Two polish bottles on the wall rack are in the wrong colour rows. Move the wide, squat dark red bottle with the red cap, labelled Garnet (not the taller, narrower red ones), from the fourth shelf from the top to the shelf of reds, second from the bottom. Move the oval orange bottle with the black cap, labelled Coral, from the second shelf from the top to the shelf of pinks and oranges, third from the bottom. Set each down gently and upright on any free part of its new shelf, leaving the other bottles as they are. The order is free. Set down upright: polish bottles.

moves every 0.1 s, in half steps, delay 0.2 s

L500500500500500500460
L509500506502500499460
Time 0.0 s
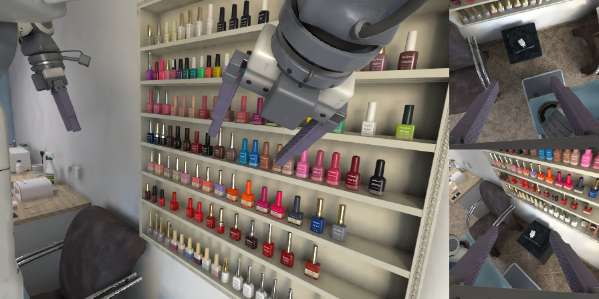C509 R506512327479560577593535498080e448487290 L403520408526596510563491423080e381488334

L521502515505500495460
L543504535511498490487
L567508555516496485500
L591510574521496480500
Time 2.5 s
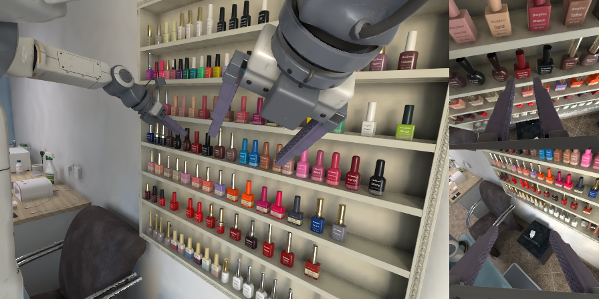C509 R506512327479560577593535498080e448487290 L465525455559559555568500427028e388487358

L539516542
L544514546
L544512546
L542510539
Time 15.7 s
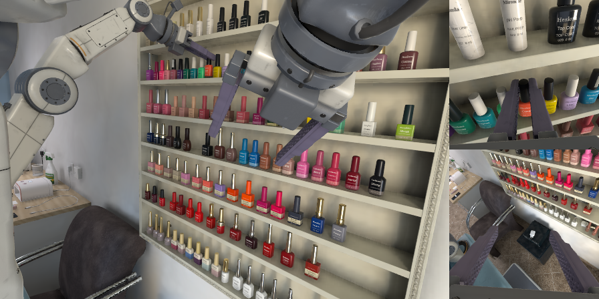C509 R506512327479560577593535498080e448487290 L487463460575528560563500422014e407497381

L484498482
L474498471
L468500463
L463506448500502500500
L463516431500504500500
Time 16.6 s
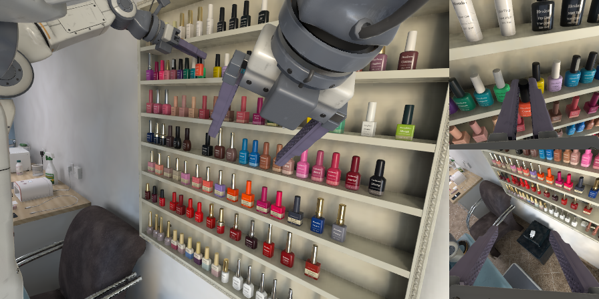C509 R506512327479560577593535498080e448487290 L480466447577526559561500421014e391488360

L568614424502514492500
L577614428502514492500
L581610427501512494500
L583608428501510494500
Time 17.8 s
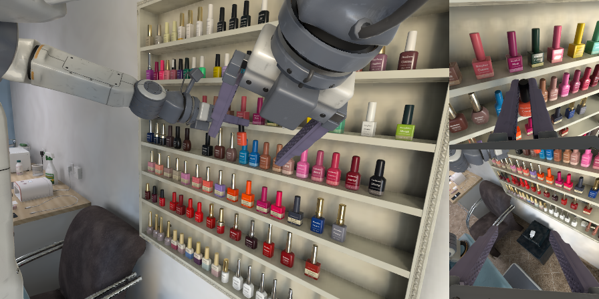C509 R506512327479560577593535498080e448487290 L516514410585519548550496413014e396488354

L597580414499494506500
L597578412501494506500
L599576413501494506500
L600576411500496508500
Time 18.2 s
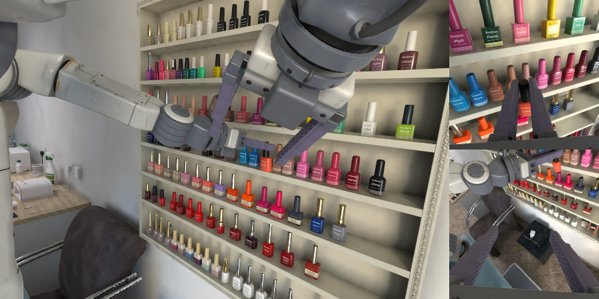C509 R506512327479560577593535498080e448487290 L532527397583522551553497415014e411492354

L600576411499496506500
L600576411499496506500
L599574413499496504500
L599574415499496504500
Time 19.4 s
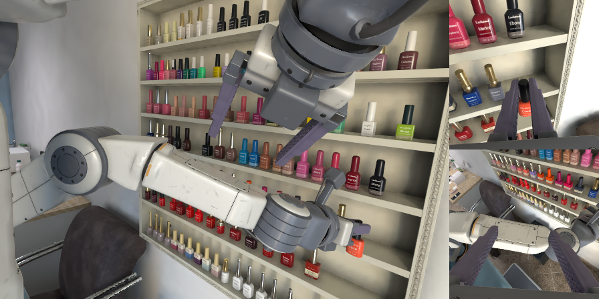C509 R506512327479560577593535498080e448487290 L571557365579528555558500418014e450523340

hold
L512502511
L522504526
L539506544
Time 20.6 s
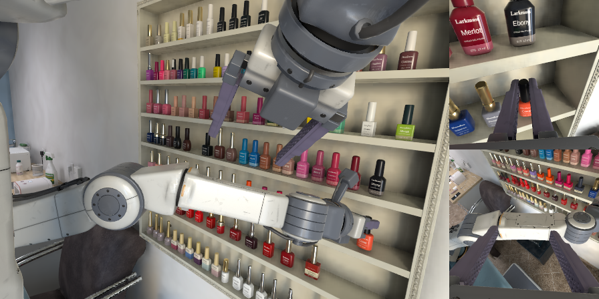C509 R506512327479560577593535498080e448487290 L583560378579528555557499418014e459538346

hold
hold
hold
L500502500500500500515
hold
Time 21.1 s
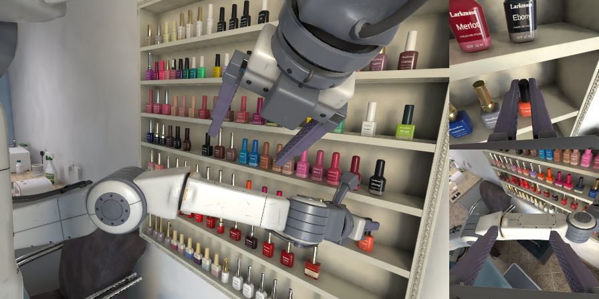C509 R506512327479560577593535498080e448487290 L583560378579527555557500418014e459539346

hold
hold
L493498496
L484496488
L468492478
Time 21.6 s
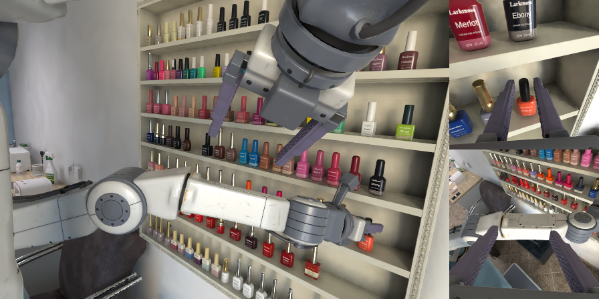C509 R506512327479560577593535498080e448487290 L583561378579527555557500418029e459539346

L455486466
L438484458
L425482451
L421482446
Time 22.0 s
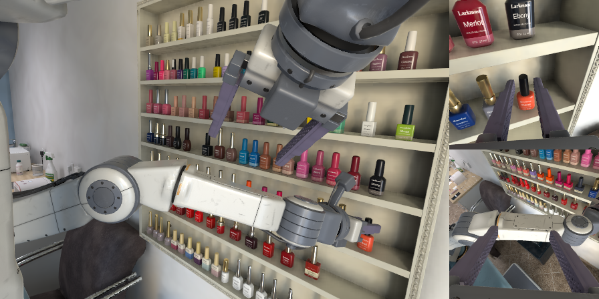C509 R506512327479560577593535498080e448487290 L577559374579527555557500418029e455529344

L421482446
L431484452
L445486464
L464490477
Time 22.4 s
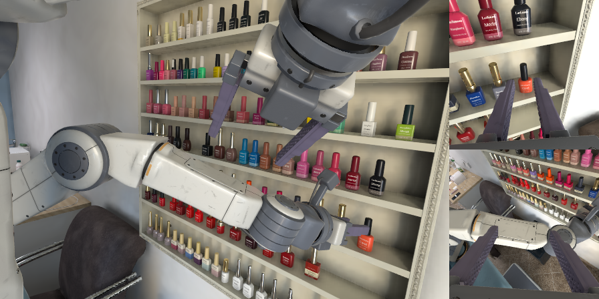C509 R506512327479560577593535498080e448487290 L565556365579527555557499418029e445516341

L480496489
hold
L497500497
hold
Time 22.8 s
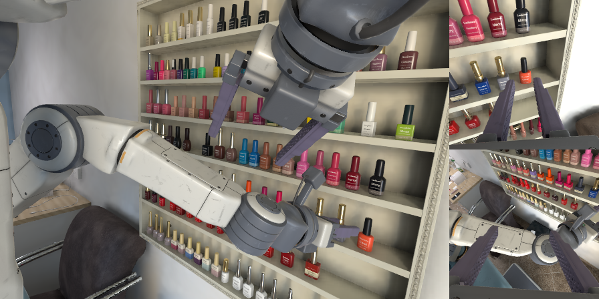C509 R506512327479560577593535498080e448487290 L560555363579527555557499418029e442513339

hold
hold
hold
hold
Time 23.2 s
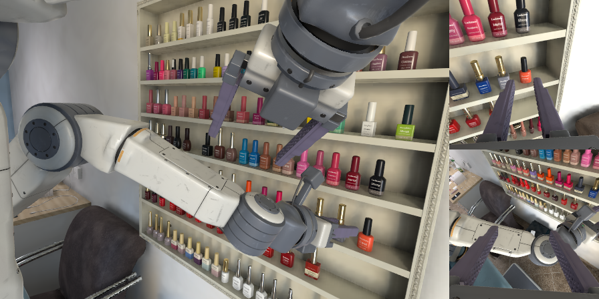C509 R506512327479560577593535498080e448487290 L560555362579527555557500418029e442513339

hold
hold
hold
hold
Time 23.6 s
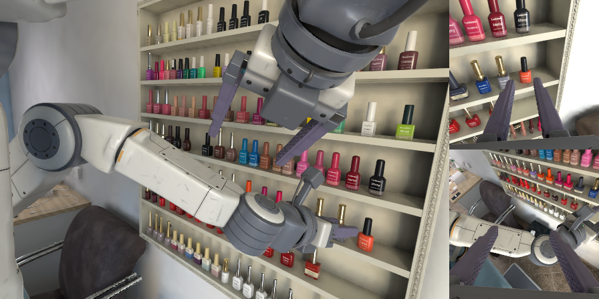C509 R506512327479560577593535498080e448487290 L560555362579527555557500418029e442513339

hold
hold
hold
hold
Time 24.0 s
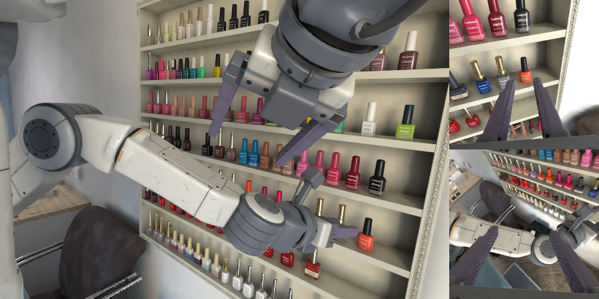C509 R506512327479560577593535498080e448487290 L560555362579527555557500418029e442513339

done
